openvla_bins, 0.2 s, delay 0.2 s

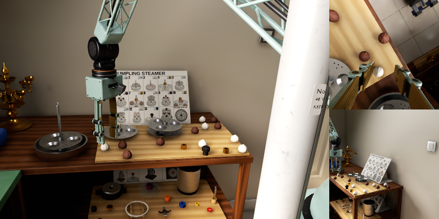R -230 101 1079, -3 95 32, -51 26 -82, 60. Camera 546, 3 -95 -32

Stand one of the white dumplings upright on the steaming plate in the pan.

125 126 133 128 127 128 86
